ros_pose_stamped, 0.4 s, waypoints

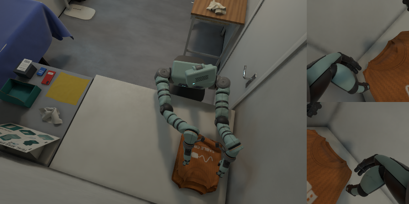R 748 1 183, 8 0 -100, 100 -4 8, 36, tips 13 15 104, 18 63 105, 3 63 105. L 777 199 184, 8 -1 -100, -99 13 -8, 35, tips 13 -15 105, 18 -63 105, 3 -63 106. Base. Camera 923 -179 1315, -41 -6 -91, -17 99 1
right_pose: {position: {x: 0.7481, y: 0.0011, z: 0.1835}, orientation: {x: 0.721, y: 0.692, z: 0.028, w: 0.028}}
right_gripper: {position: 0.0356}
right_thumb: {thumb_x: 0.0131, thumb_y: 0.0151, thumb_z: 0.1041}
right_index: {index_x: 0.0177, index_y: 0.0632, index_z: 0.1051}
right_middle: {middle_x: 0.0034, middle_y: 0.0633, middle_z: 0.1052}
left_pose: {position: {x: 0.7768, y: 0.1994, z: 0.1835}, orientation: {x: -0.658, y: 0.752, z: -0.030, w: 0.028}}
left_gripper: {position: 0.0349}
left_thumb: {thumb_x: 0.0126, thumb_y: -0.0154, thumb_z: 0.1046}
left_index: {index_x: 0.0176, index_y: -0.0629, index_z: 0.1052}
left_middle: {middle_x: 0.0032, middle_y: -0.0629, middle_z: 0.1056}
base: {forward: 0.0000, left: 0.0000, turn_left: 0.000}

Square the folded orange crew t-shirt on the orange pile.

right_pose: {position: {x: 0.7479, y: 0.0011, z: 0.1830}, orientation: {x: 0.721, y: 0.692, z: 0.028, w: 0.028}}
right_gripper: {position: 0.0354}
right_thumb: {thumb_x: 0.0131, thumb_y: 0.0152, thumb_z: 0.1040}
right_index: {index_x: 0.0177, index_y: 0.0636, index_z: 0.1051}
right_middle: {middle_x: 0.0034, middle_y: 0.0633, middle_z: 0.1053}
left_pose: {position: {x: 0.7765, y: 0.1994, z: 0.1830}, orientation: {x: -0.658, y: 0.752, z: -0.030, w: 0.028}}
left_thumb: {thumb_x: 0.0128, thumb_y: -0.0151, thumb_z: 0.1046}
left_index: {index_x: 0.0176, index_y: -0.0624, index_z: 0.1051}
left_middle: {middle_x: 0.0033, middle_y: -0.0625, middle_z: 0.1055}
base: {forward: 0.0075, left: 0.0000, turn_left: 0.000}
